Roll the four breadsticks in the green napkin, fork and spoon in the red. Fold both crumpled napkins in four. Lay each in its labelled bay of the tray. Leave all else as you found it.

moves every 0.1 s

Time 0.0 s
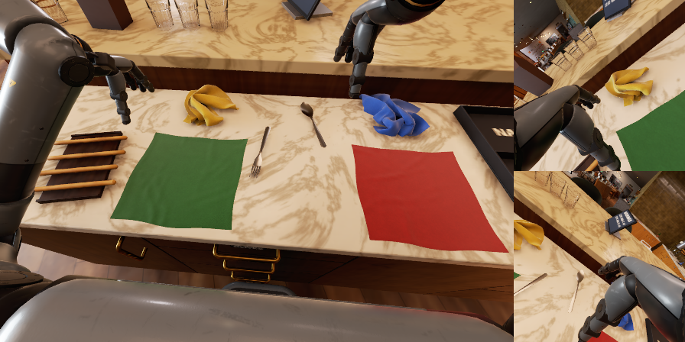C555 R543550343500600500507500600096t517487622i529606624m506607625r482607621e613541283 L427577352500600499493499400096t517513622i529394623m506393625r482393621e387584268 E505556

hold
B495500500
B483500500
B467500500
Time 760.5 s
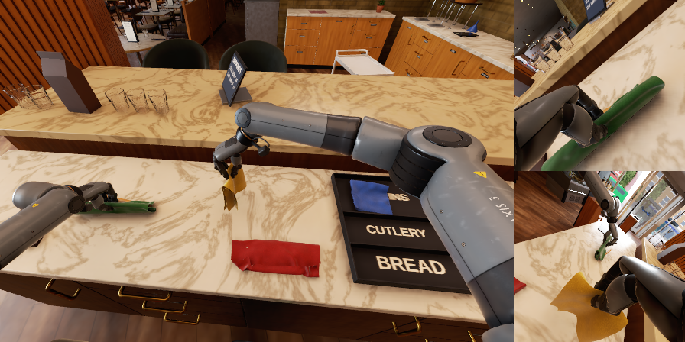C545 R477615362498600500400498495000t517536624i524551625m506553625r487548621e565551307 L373647351500600502493502400000t517464623i524448625m506448623r487448621e378578239 E506546

L500491500i499512495
L500491499t502483494
L500491499
L501492499
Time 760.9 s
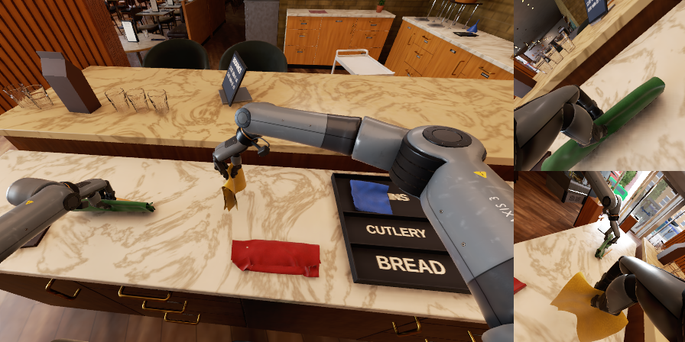C545 R477615362498600500400498495000t517536624i524551625m506553625r487548621e565551307 L373644350500600503493503400000t517464623i524448625m506449624r487449621e377576238 E506546

L501492500
L500492500
L500491500
L500492499
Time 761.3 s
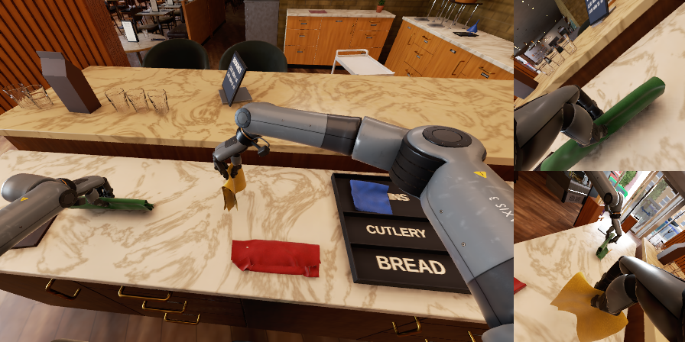C545 R477615362498600500400498495000t517536624i524551625m506553625r487548621e565551307 L373640350500600503493503400000t517464623i524448625m506449624r487449621e376574238 E506546

L500493499
L500494500
L500496500
hold
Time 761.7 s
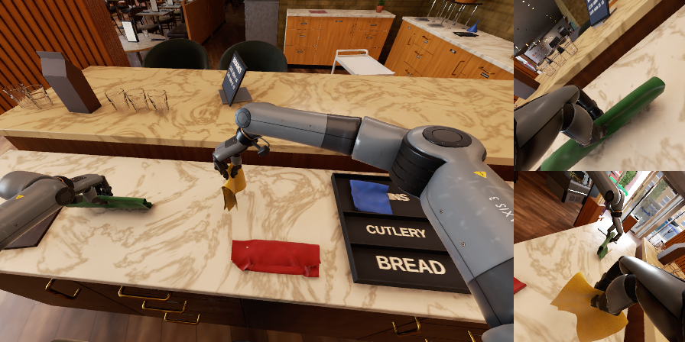C545 R477615362498600500400498495000t517536624i524551625m506553625r487548621e565551307 L373638350500600502493502400000t517464623i524448625m506449624r487449621e376573238 E506546

L501499500
hold
hold
hold
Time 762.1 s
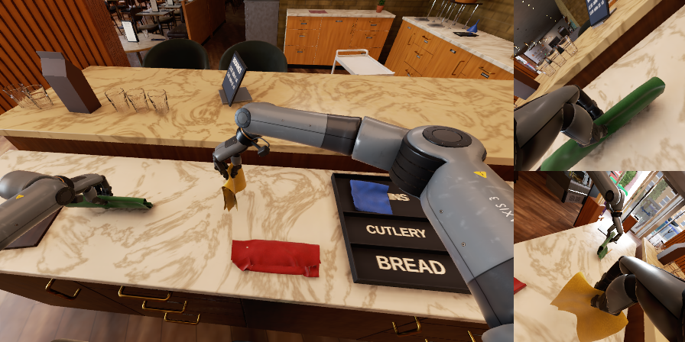C545 R477615362498600500400498495000t517536624i524551625m506553625r487548621e565551307 L373638350500600502493502400000t517464623i524448625m506449624r487449621e376573238 E506546

hold
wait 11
Lt502483494
hold
hold
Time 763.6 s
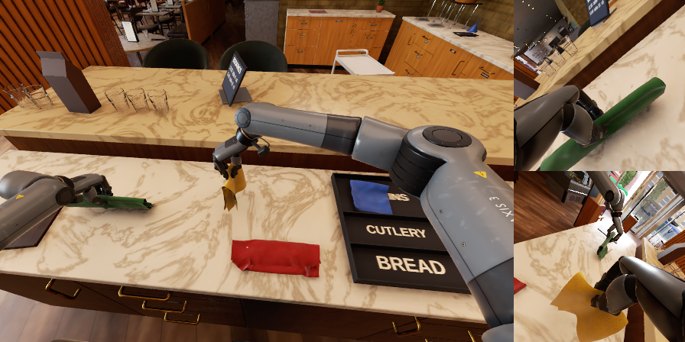C545 R477615362498600500400498495000t517536624i524551625m506553625r487548621e565551307 L373638350500600502493502400000t517464623i524448625m506449623r487449621e376573238 E506546

hold
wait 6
L500498499
L500497498
L500495497
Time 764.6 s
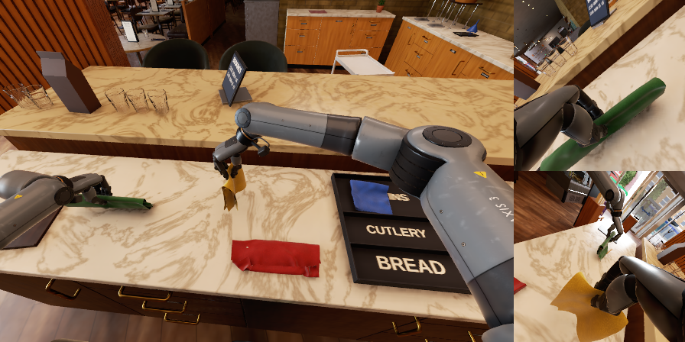C545 R477615362498600500400498495000t517536624i524551625m506553625r487548621e565551307 L373637350500600502493502400000t517464623i524448625m506449623r487449621e376572237 E506546

L500493497
L500492496
L500492494e498492494
L500494493e498491494
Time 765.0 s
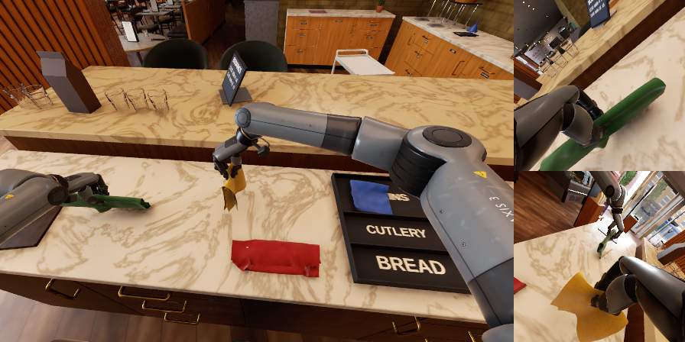C545 R477615362498600500400498495000t517536624i524551625m506553625r487548621e565551307 L373634348500600503493503400000t517464623i524448625m506449623r487449621e375570235 E506546

L499495493e499495494
L499496493e499496494
L500497492e500498492
L499497491e500498491
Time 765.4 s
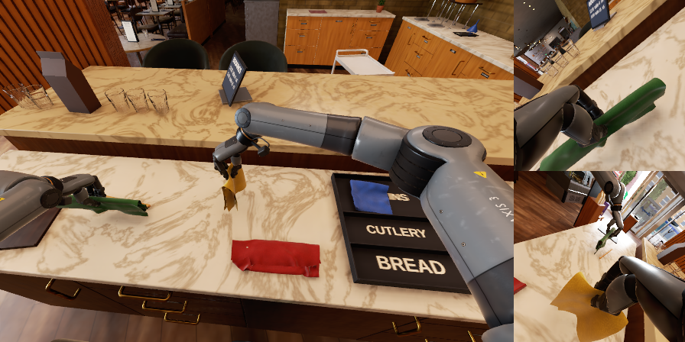C545 R477615362498600500400498495000t517536624i524551625m506553625r487548621e565551307 L373633345500600503493503400000t517464623i524448625m506449623r487449621e375568232 E506546

L499498489
L500499488
L499499488
L499499487
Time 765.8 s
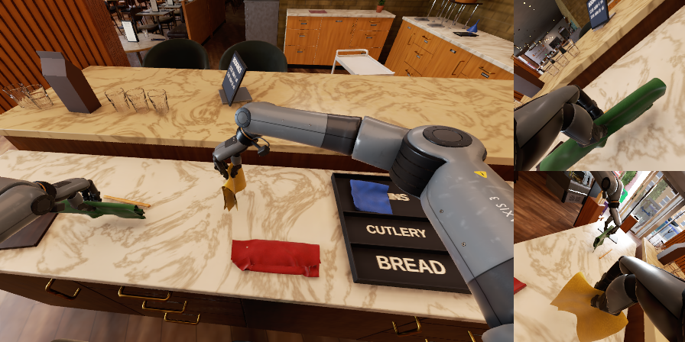C545 R477615362498600500400498495000t517536624i524551625m506553625r487548621e565551307 L372632340500600503493503400000t517464623i524448625m506449623r487449621e375567227 E506546

L499499486
L499499486
L499499487
L499500489
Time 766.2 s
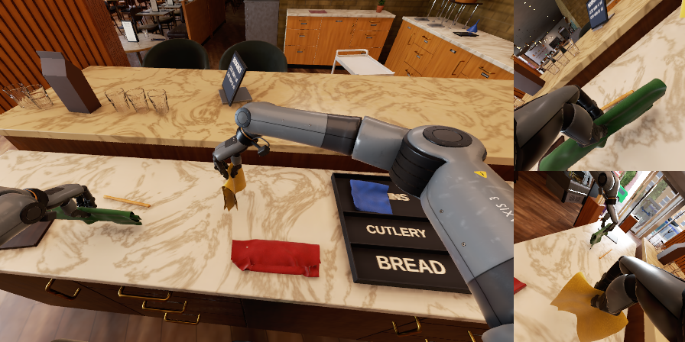C545 R477615362498600500400498495000t517536624i524551625m506553625r487548621e565551307 L372632334500600503493503400000t517464622i524448625m506449623r487449621e376567222 E506546

L500500493
L500500496
hold
L500500500
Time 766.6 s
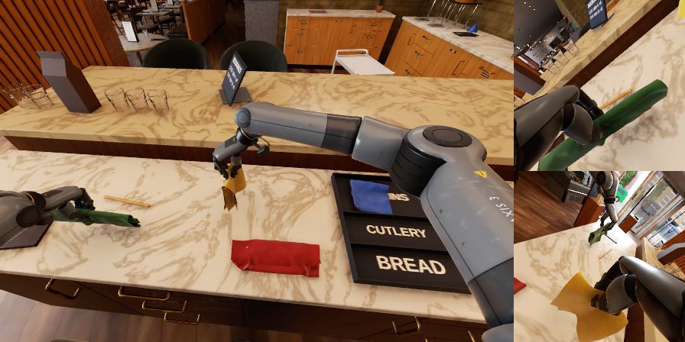C545 R477615362498600500400498495000t517536624i524551625m506553625r487548621e565551307 L372632332500600503493503400000t517464622i524448625m506449623r487449621e377567219 E506546

hold
Lr500502499
hold
hold
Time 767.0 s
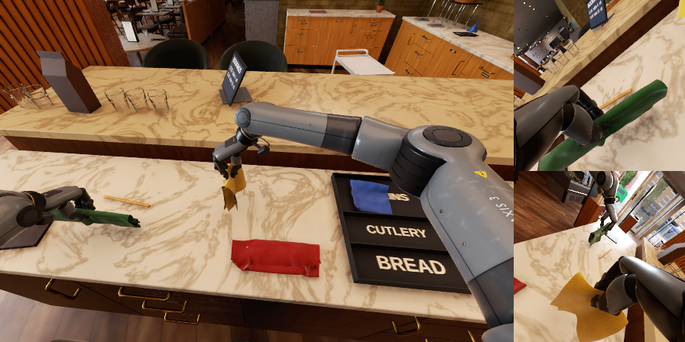C545 R477615362498600500400498495000t517536624i524551625m506553625r487548621e565551307 L372632332500600503493502400000t517464622i524448625m506449623r487449621e377567220 E506546

hold
hold
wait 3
R505499500500503500500
R511499501500507500500
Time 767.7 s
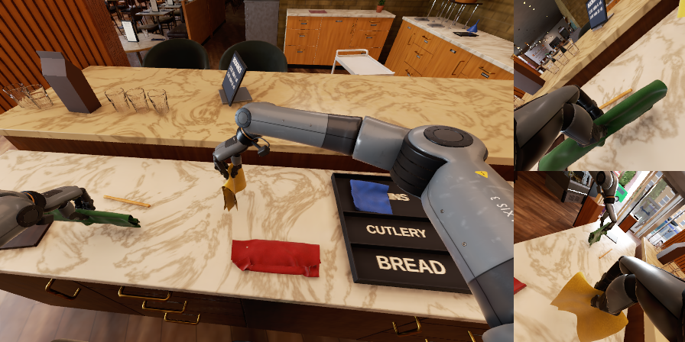C545 R477615362498600500400498496000t517536624i524551625m506553625r487548621e566551307 L372632332500600503493503400000t517464622i524448625m506449623r487449621e377567220 E506546

R519498502500510500500
R524497502500513500500
R528496502500516500500
R529496501500517500500e528483491
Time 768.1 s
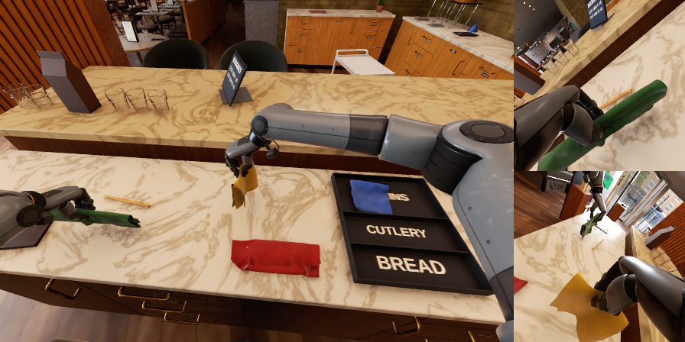C545 R487614363498600500401498515000t516536624i524551625m506553625r487548621e577547305 L372632332500600503493502400000t517464622i524448625m506449623r487449621e377567220 E506546

R530497502500517500500e527482489
R530497502500517500500e525482488
R530497502500517501500e522482488
R530498502500517501500
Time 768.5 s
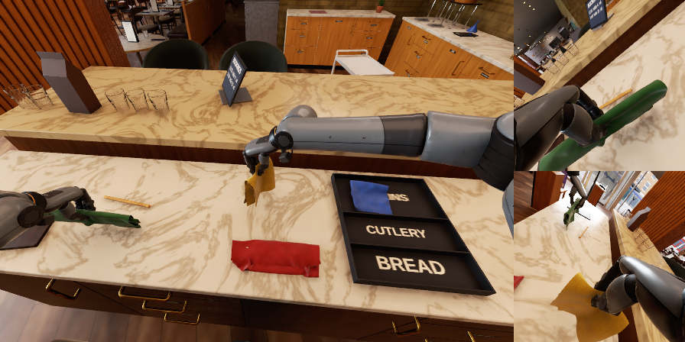C545 R500613364497600501408497540000t516536624i524551625m506553625r487548621e588539300 L372632332500600503493503400000t517464622i524448625m506449623r487449621e377567220 E506546

R530498502500518500500
R530498502500518500500
R530497502501517501500
R531498501501517501500
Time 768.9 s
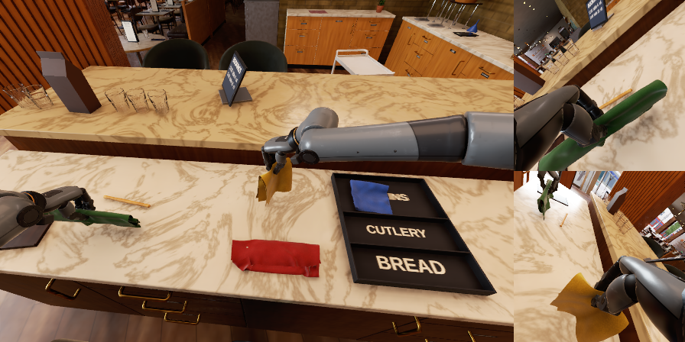C545 R513612366497600503422496563000t516536624i524551625m506553625r487548621e596534294 L372632332500600503493503400000t517464622i524448625m506449623r487449621e377567220 E506546

R531498501501517500500
R530499502500517500500
R530499502501518501500
R530499502501518501500
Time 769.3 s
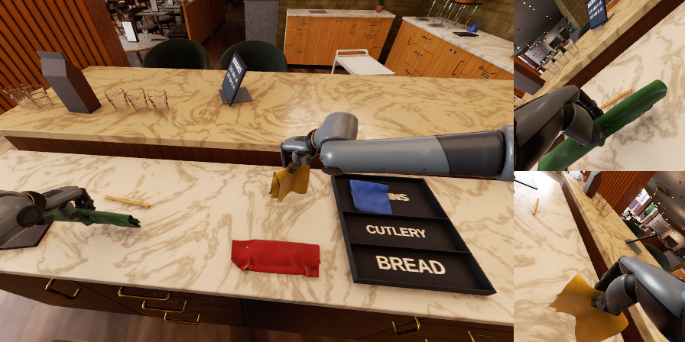C545 R524611367497600504438495578000t516536624i524551625m506553625r487548621e605535287 L372632332500600503493503400000t517464622i524448625m506449623r487449621e377567220 E506546

R530499501501517500500e515503485
R530498501501517500500e513502486
R530499501501517501500e512502486
R531499501501517500500
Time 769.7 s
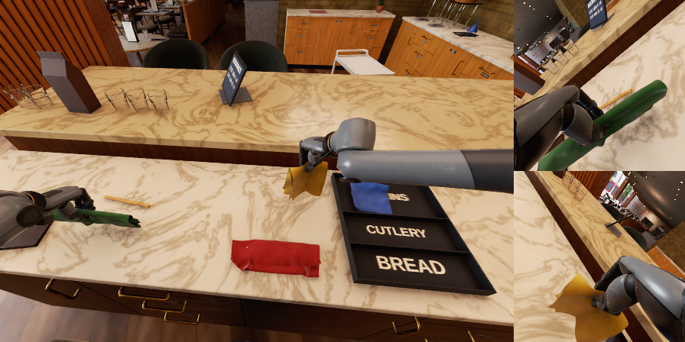C545 R539610368497600507464493593000t516536624i524550625m506553625r487548621e611537281 L372632332500600503493503400000t517464622i524448625m506449623r487449621e377567220 E506546

R531500501501517500500
R530500501502517500500
R531500501502517500500
R531499500502517500500
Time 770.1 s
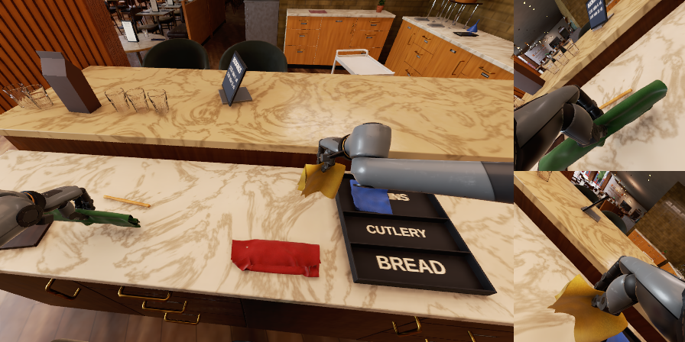C545 R553610368499600510489490599000t515536624i524550625m506553625r487548621e616538275 L372632332500600503493503400000t517464622i524448625m506449623r487449621e377567220 E506546

R530500500501517500500
R530500500501517499500
R530500501502516499500
R531501501503516499500e504499493
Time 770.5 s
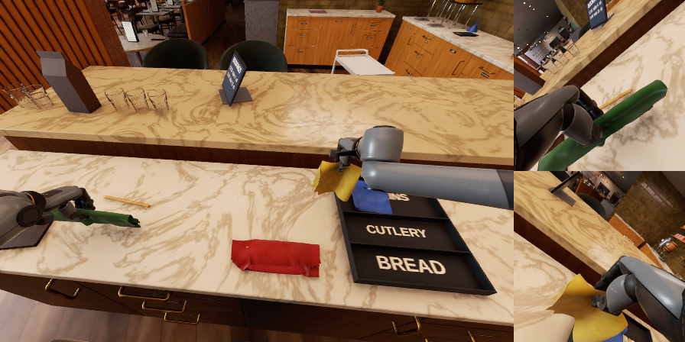C545 R566610369502599512514488598000t515536624i524550625m506553625r487548621e618539271 L372632332500600503493503400000t517464622i524448625m506449623r487449621e377567220 E506546

R531501500503517499500
R531500500503517499500
R531501500503517499500
R530501500503517498500
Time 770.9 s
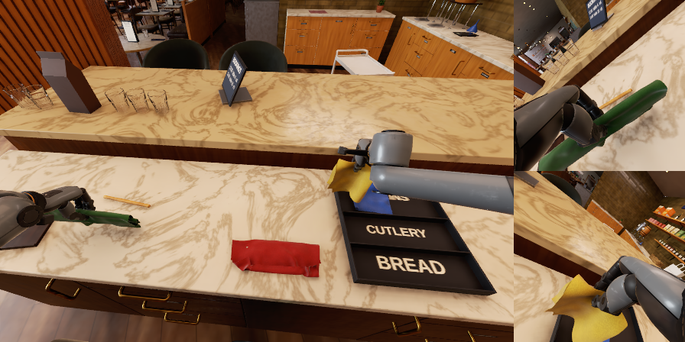C545 R580611369506599515538483591000t515536624i524550625m506553625r487548621e620540269 L372632332500600503493503400000t517464622i524448625m506449623r487449621e377567220 E506546

R530501500503517497500
R531502500503517497500
R531502500503517497500e499500502
R531502500503516497500
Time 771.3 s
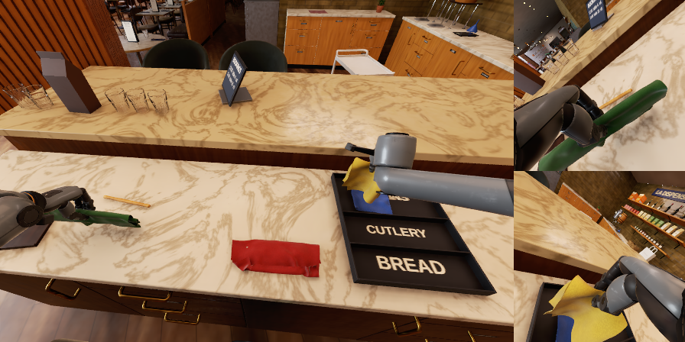C545 R592611369513598517557479580000t515536624i524550625m506553625r487548621e620541269 L372632332500600503493503400000t517464622i524448625m506449623r487449621e377567220 E506546

R530502501504516497500
R530503500503517496500
R530502500503517496500
R531502500503517496500
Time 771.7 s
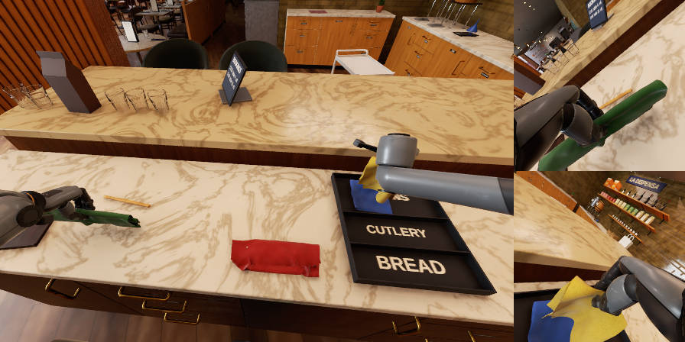C545 R607612369522596518575471559000t515536624i524550625m506553625r487548621e619543271 L372632332500600503493503400000t517464622i524448625m506449623r487449621e377567220 E506546

R531503500503516495500
R531503500503516494500e495504509
R530503500503517494500e493504512 Le499496501
R530502501502517494500
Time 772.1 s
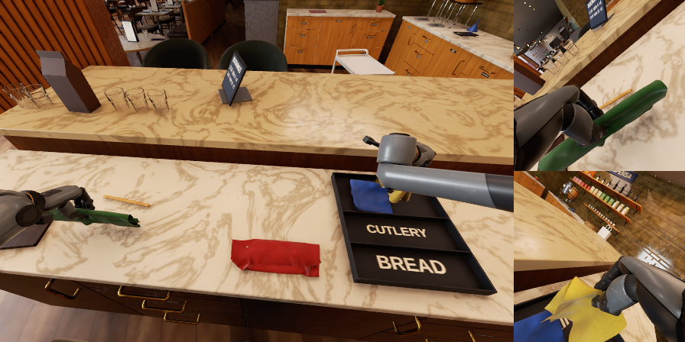C545 R621613370534593515585463538000t515536624i524550625m506553625r487548621e617545275 L372631332500600503493503400000t517464622i524448625m506449623r487449621e377567220 E506546

R531503501502516494500
R531504500502516494500
R531504500501517494500
R531504500501517494500
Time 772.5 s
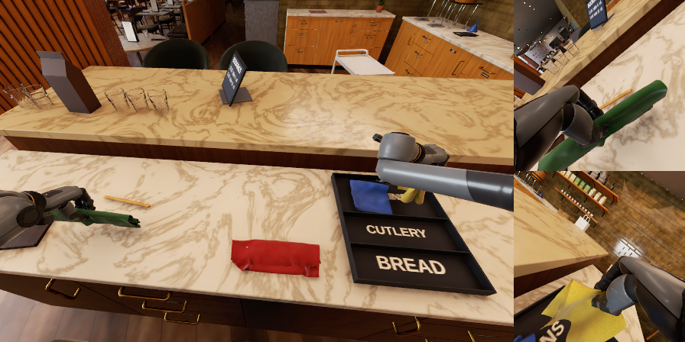C545 R635615370544590507588455515000t515536624i524550625m506553625r487548621e613550280 L372632332500600503493503400000t517464622i524448625m506449623r487449621e376566220 E506546

R529504501501515494500
R526503501500513494500e485511515
R521502500500511495500e486509513
R514501500500508496500e488508511
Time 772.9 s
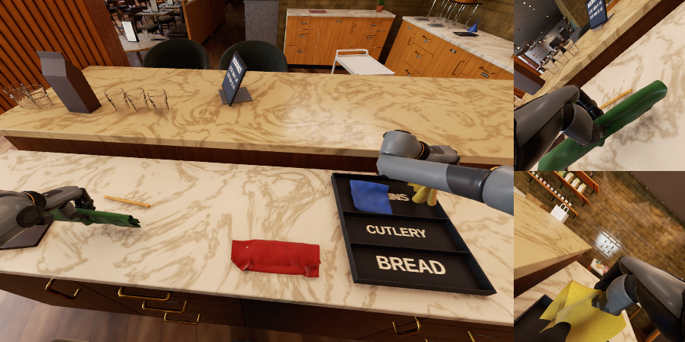C545 R647616370551586498586449497000t515536624i524550625m506553625r487548621e607555286 L372632332500600503493503400000t517464622i524448625m506449623r487449621e376566220 E506546

R507501499
R502500500
hold
hold
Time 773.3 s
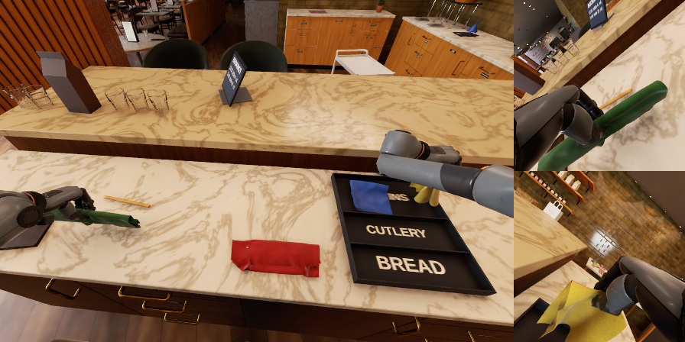C545 R649617370553585496585447494000t515536624i524550625m506553625r487548621e605557288 L372632332500600503493503400000t517464622i524448625m506449623r487449621e377566220 E506546

hold
hold
hold
hold
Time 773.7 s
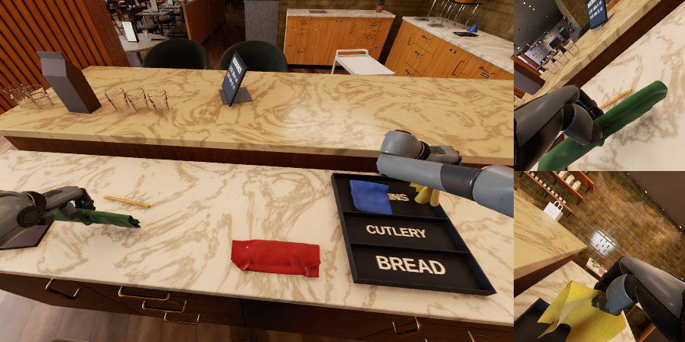C545 R649617370553585496585447494000t515536624i524550625m506553625r487548621e605557288 L372632332500600503493503400000t517463622i524448625m506449623r487449620e377566220 E506546

hold
hold
hold
hold
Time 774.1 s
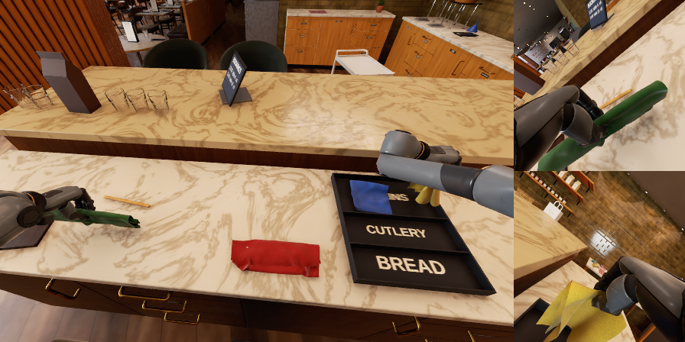C545 R649617370553585496585447494000t515536624i524550625m506553625r487548621e605557288 L372632332500600503493503400000t517463622i524448625m506449623r487449620e376566220 E506546

hold
hold
hold
hold
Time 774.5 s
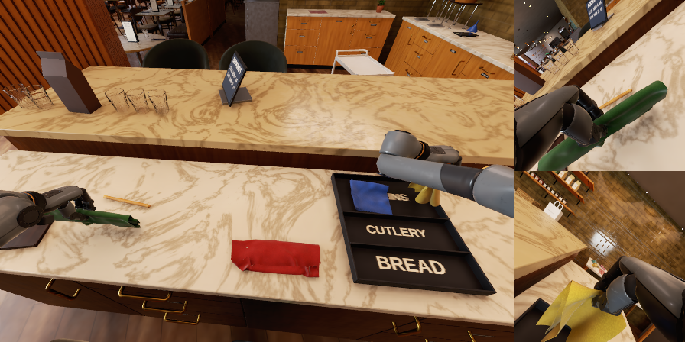C545 R649617370553585496585447494000t515536624i524550625m506553625r487548621e605557288 L372632332500600503493503400000t517463622i524448625m506449623r487449620e376566220 E506546

hold
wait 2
R500499499500498501500 L501498500
R499499498500495502500 L502497500500500499500
R499498497500491504500 L503495501
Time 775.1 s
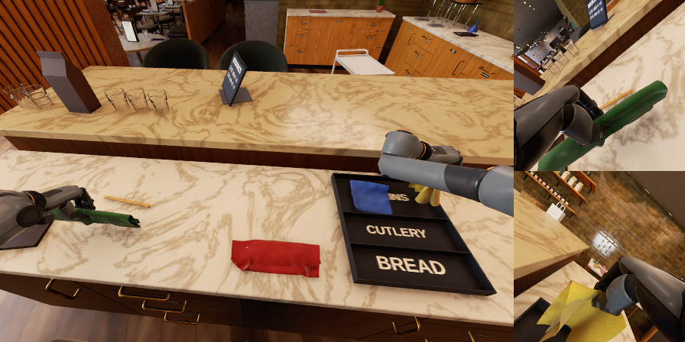C545 R649617369552586498586448497000t515536624i524550625m506553625r487548621e607556286 L372631332500600503493503400000t517463622i524448625m506449623r487449620e377566220 E506546

R498498497500488505500 L505493501500500499500
R498498496500486506500 L506491501500500498500
R497498496500485506500 L507491502
R497498496499484506500 L508492502500500499500
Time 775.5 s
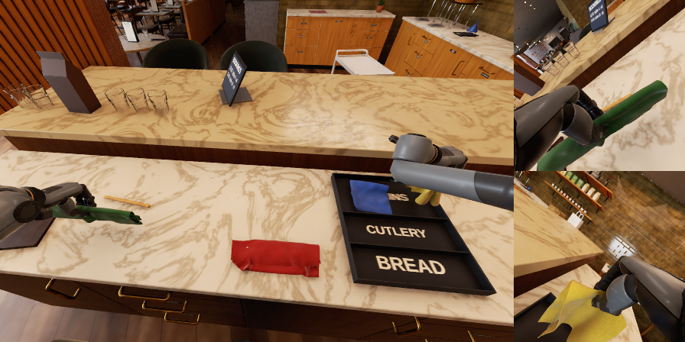C545 R647616369544589507588455515000t515536624i524550625m506553625r487548621e615550277 L374628333503600502493503400000t517463622i524448625m506449623r487449620e376566220 E506546

R497498497499484506500 L508493502499500499500t502489497i499509497m500502499r500501500
R498498497498485506500 L509494502499500498500t501494499i499506498m500501500
R498498497498485506500 L510494503
R498498497498484506500 L510495502500500499500t501492498
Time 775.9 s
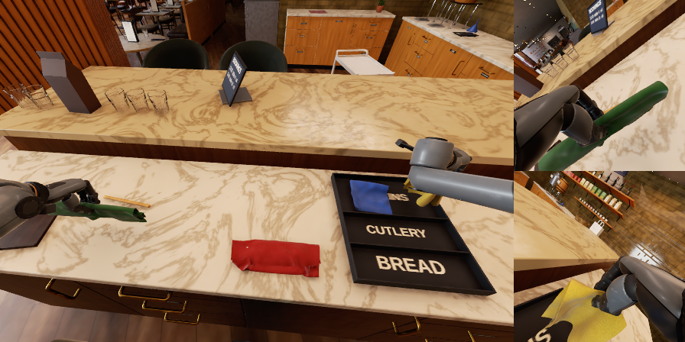C545 R646615367534593514585463537000t515536624i524550625m506553625r487548621e621546268 L378625334505600502493502400000t516465623i524448625m506449624r487449621e376565221 E506546

R498497497498484505500 L511496502500501499500i499507498
R498497497498484505500 L512498502
R499498497497485505500e505487483 L512499503500500499500
R499499497496485505500 L513500503
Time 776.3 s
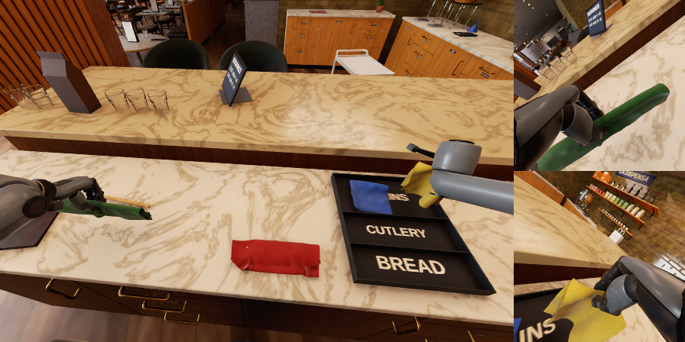C545 R644614366524595518576470557000t515536624i524550625m506553625r487548621e624541260 L383624335506600501493502400000t516465623i524448625m506449624r487449621e376565222 E506546

R499498498496484505500 L515500504500500499500
R499499498496484505500 L517500504
R499498498496485504500 L519500503500500499500
R500498498496485504500 L520499504501500499500
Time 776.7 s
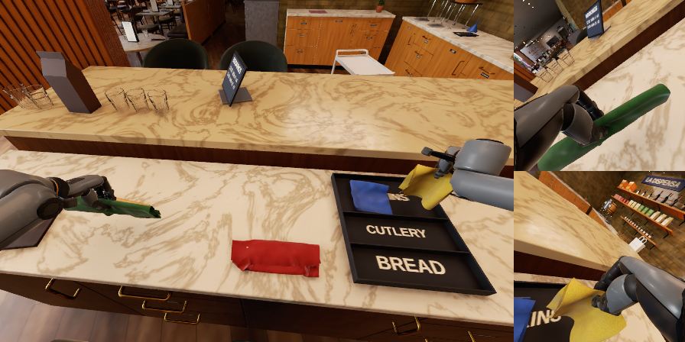C545 R644614366515598516564478574000t515536624i524550625m506553625r487548621e625538255 L389625337507600501493502400000t516465623i524448625m506449624r487449621e376566224 E506546

R500499498496484504500 L521499504
R499499498496484504500 L522500504500500499500
R499499498495485503500 L522500504
R500499498495485502500 L522500503500500499500
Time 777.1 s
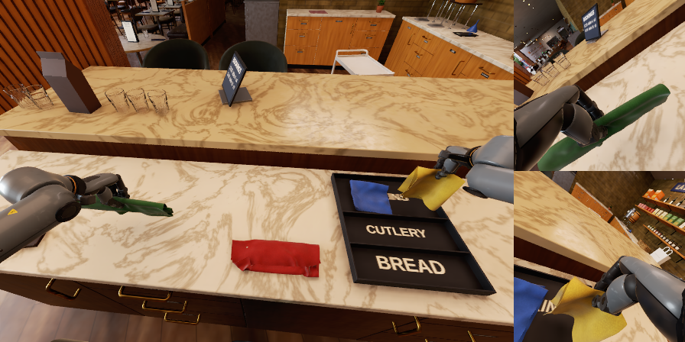C545 R643613365506599513546486588000t515536624i524550625m506553625r487548621e625536253 L399625339508600502493502400000t516465623i524448625m506449624r487449621e375568226 E506546

R500498499495484502500 L523500503500500499500
R500499498494484502500 L524500503500500499500
R500499498494484502500 L524499503e499501510
R500500498495485501500 L523500503500500499500
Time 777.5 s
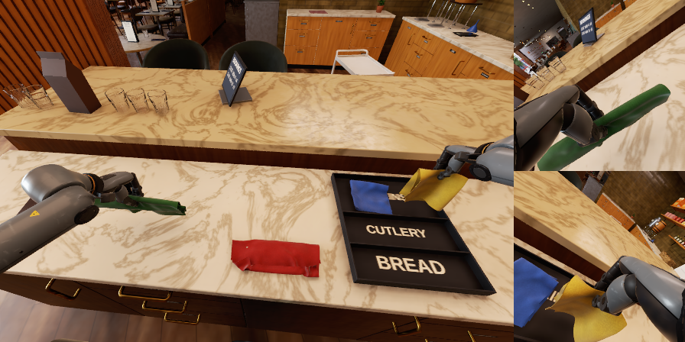C545 R643613364501600505522495598000t514536624i524550625m506553625r487548621e624534255 L410624341509600502493502400000t516465623i524448625m506449624r487449621e375569230 E506546

R499500499495484501500 L524500503
R499500499494484501500 L523500502
R499500498494484500500 L523500502
R499500498494484500500e496502513 L522500501
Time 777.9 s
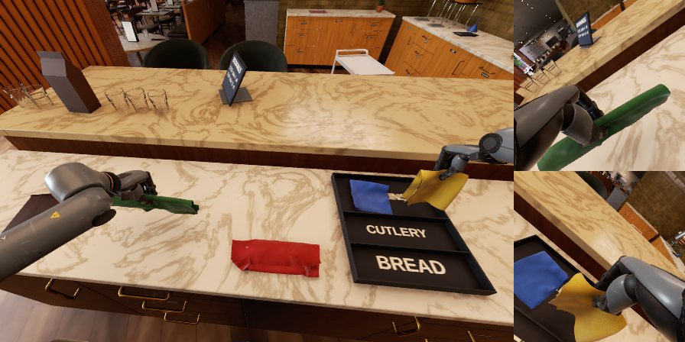C545 R642613363500600497498503600000t514536624i524550625m506553626r487548621e623535259 L420624342510600501493502400000t516465623i524448625m506449624r487449621e376571235 E506546

R500499499494484500500 L521499500
R500499499495484499500 L520500500
R500500498495484499500 L520500500
R500500498495484499500 L520500500
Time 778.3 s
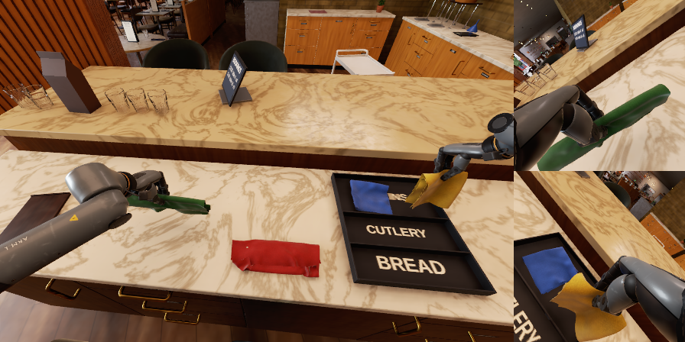C545 R643613362503599490475510596000t514536624i524550625m506553626r487548621e622537264 L429624342510600501493502400000t516465623i524448625m506449624r487449621e377575239 E506546

R499500499495484499500 L520500499
R500500499495484498500 L519501499
R500501499495485498500 L519501500
R500501498495485498500 L519501500
